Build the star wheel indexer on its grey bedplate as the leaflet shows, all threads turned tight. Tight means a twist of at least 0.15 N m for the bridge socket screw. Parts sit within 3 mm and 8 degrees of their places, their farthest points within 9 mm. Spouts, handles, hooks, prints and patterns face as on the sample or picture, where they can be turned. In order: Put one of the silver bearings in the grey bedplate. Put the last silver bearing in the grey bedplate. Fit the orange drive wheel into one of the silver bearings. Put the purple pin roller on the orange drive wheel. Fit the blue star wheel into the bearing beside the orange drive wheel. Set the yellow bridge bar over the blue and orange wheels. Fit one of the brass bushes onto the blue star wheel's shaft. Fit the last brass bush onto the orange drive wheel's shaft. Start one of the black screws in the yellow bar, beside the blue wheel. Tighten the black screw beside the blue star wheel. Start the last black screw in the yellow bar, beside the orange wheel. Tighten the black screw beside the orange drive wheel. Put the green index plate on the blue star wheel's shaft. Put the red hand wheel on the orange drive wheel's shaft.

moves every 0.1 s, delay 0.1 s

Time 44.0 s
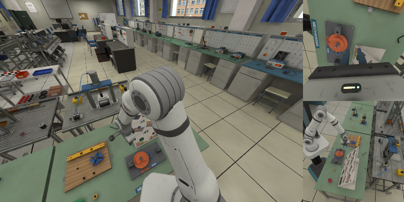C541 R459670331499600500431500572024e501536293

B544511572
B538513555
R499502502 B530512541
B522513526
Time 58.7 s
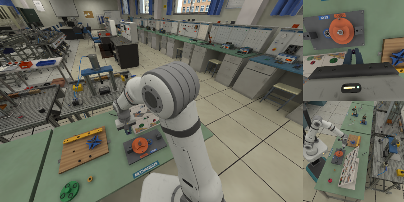C541 R461652336504599491410500457011e506533291

R536511468
R537512467
R535516469
R531520473
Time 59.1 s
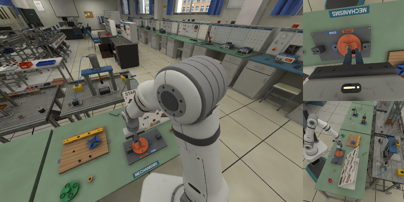C541 R475656324504600491410500457011e513528284

R521521481
R511518490
R503511497
hold
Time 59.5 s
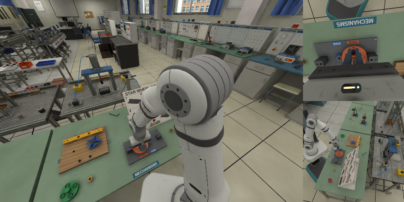C541 R483664317505599491410500457011e515528284

R500500500
hold
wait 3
R501500500
hold
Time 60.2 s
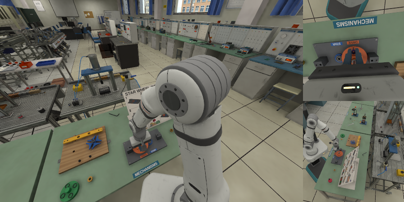C541 R483664317505599491410500457011e514528284

hold
hold
R500504501
R500509502
R500511502
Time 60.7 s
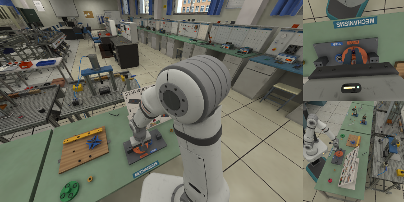C541 R483665317505599491410500457011e514528285

R500510501
R501510500
R500511500
R500511500
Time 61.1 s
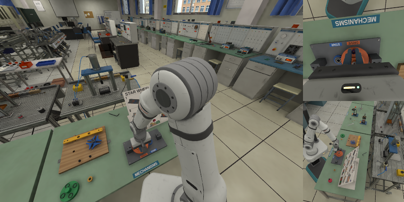C541 R483669318505599491410500457011e511530288

R500510500
R500506500
hold
hold
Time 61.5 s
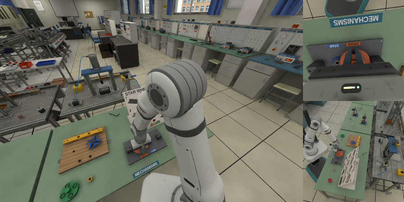C541 R483673318505599491410500457011e509532291

R500500500500500500514
hold
hold
hold
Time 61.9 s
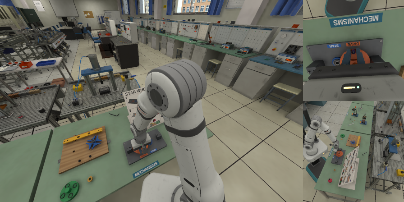C541 R483673318505599491410500457022e509532291

hold
hold
R500490500
R499480500
R491474501
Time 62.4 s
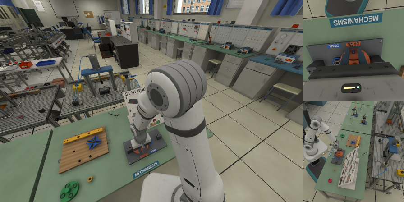C541 R483672318505599491410500457025e510532290

R480477503
R464483507
R453490509501500500500
R446495510501499501500
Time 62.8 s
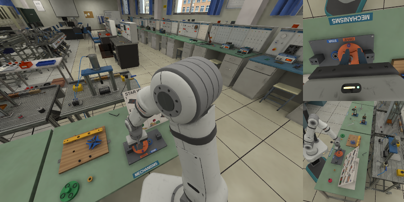C541 R475663319505600491410500457025e511529285

R444497510502499502500
R444497511502499502500
R444497511502499501500
R444497511502499501500
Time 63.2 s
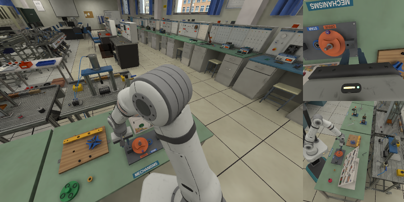C541 R453661323503600494410500456025e501534287

R444497510503500502500
R445497510503500502500
R445497510502499502500
R444497511502499502500
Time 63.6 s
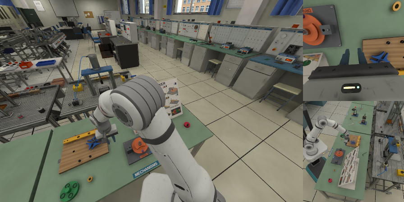C541 R430660327502600497410501456025e489541290

R444497511
R446498510502500501500
R451499509
R462502507
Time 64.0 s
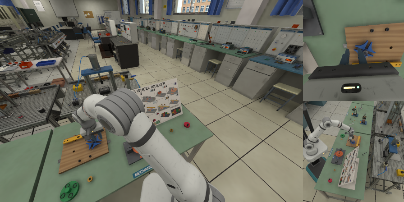C541 R408659331501600499411501455025e477552292

R475504505
R488504502
hold
hold
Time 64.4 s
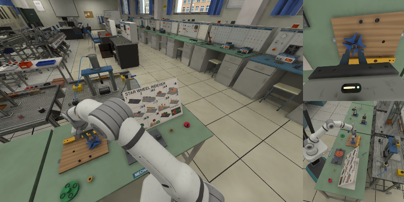C541 R396660333501600500411501455025e470560294

hold
R499504501
R499509501500499501500
R499518500
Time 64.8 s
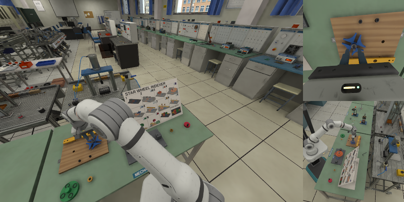C541 R396660333500600500411500455025e469560294

R500523499500500500500
R500521500
R500513500
R500506500
